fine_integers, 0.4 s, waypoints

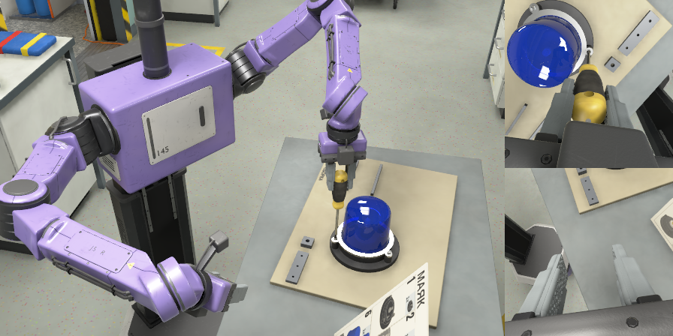R 561 -200 1082, -24 67 -71, 94 34 0, 50. L 491 175 1078, 4 -2 -100, -57 -82 -1, 32. Base. Camera 1110 -572 1864, -62 50 -61, 64 76 -3
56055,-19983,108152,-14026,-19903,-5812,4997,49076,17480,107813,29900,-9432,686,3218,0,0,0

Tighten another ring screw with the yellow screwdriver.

56103,-20069,108143,-14054,-19892,-5778,4997,49204,17633,107613,20630,-23342,548,0,-3,0,-8
